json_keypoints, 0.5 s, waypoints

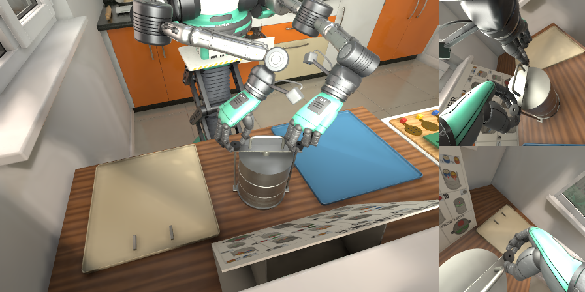R 592 -154 205, 0 0 -100, 3 -100 0, 21, tips 14 28 124, 24 63 125, 6 64 126, -10 41 58, -21 41 52. L 655 -6 205, 0 0 -100, -24 97 0, 20, tips 15 -29 125, 23 -65 125, 6 -64 125, -10 -42 58, -22 -41 52. Base. Camera 987 -325 624, -68 22 -70, 35 94 -5
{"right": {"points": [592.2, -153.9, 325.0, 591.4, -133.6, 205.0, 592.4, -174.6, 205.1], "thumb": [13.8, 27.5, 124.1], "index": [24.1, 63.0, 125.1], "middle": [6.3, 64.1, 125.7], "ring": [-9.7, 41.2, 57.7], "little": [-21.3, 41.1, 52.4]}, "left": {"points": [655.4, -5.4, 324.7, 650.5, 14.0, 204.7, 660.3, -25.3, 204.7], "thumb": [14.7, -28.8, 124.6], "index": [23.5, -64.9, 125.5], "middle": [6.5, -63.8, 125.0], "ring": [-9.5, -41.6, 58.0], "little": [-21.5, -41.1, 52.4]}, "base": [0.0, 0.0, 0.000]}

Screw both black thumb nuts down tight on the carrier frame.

{"right": {"points": [591.6, -154.9, 325.4, 583.6, -133.4, 205.4, 599.2, -177.2, 205.5], "thumb": [13.7, 24.2, 124.5], "index": [24.3, 66.3, 125.3], "middle": [6.4, 67.3, 126.1], "ring": [-9.7, 40.5, 57.7], "little": [-20.8, 40.5, 52.9]}, "left": {"points": [653.8, -5.8, 326.2, 648.3, 15.4, 206.0, 660.2, -29.1, 206.5], "thumb": [14.8, -25.4, 125.0], "index": [23.7, -68.1, 125.6], "middle": [6.5, -67.2, 125.4], "ring": [-9.6, -41.8, 57.8], "little": [-21.0, -40.9, 52.9]}, "base": [-0.1, 0.1, 0.000]}
